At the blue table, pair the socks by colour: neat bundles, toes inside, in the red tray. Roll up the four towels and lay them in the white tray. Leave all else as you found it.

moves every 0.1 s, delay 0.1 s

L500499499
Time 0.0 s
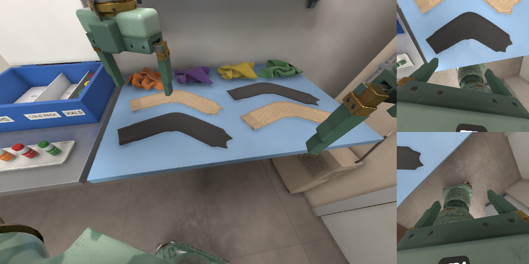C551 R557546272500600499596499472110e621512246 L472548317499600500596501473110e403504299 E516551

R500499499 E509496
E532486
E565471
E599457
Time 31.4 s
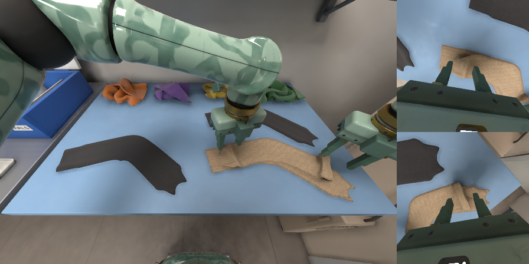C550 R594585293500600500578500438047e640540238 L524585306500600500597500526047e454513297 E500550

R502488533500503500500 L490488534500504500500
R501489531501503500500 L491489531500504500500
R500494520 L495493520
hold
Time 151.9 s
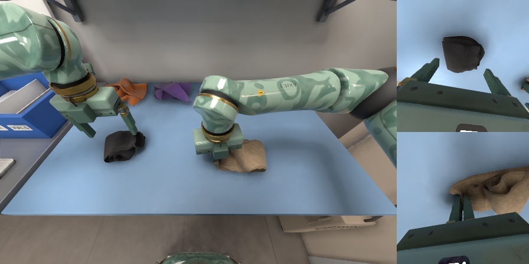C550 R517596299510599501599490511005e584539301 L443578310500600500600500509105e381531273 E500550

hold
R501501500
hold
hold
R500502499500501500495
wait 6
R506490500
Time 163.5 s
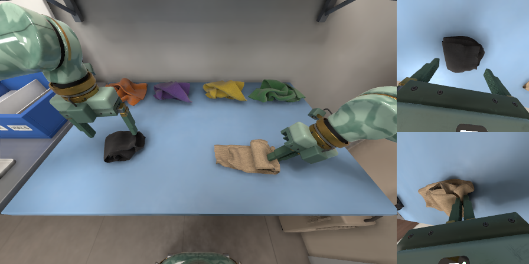C550 R557594298457590507589543485006e637549250 L443578310500600500600500509105e381531273 E500550

R493490500499499488500
R491486500498499485500
R491485500498499485500
R490486499498498485500
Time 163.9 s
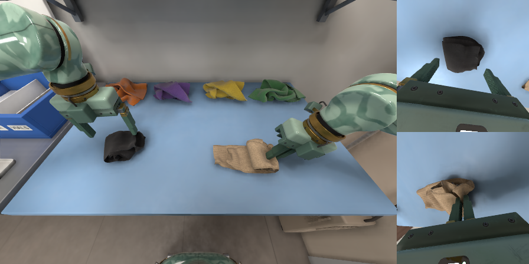C550 R554591298470595505594530485006e633549260 L443578310500600500600500509105e381531273 E500550

R488488500498498486500
R487489500498498486500
R487489500498498485500
R486490499498498485500
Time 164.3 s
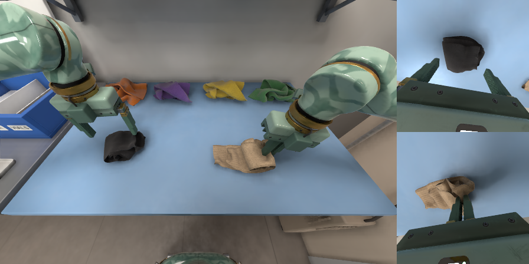C550 R550586298490600502599510487005e623544276 L443578310500600500600500509105e381531273 E500550

R485493500498498486500
R484494500499497486500
R484494500499497486500
R484496500499497485500
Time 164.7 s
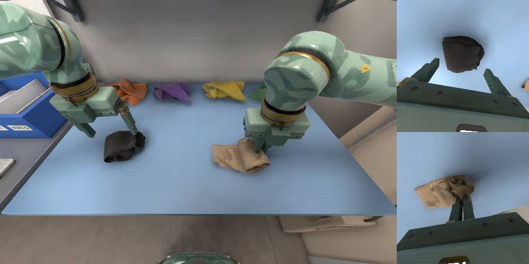C550 R544582299512599499599488491005e608535289 L443578310500600500600500509105e381531273 E500550

R485499500499498486490
R485500500499498486500
R485501500499497486500
R485503500500497486500
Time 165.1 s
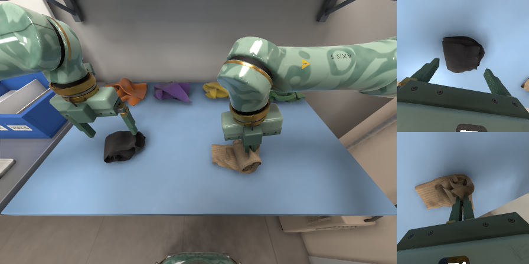C550 R537582299533594498594467494005e591527297 L443578310500600500600500509105e381531273 E500550

R487505500500498486500
R488506500500498486500
R488507500500498486500
R489508500500498486500
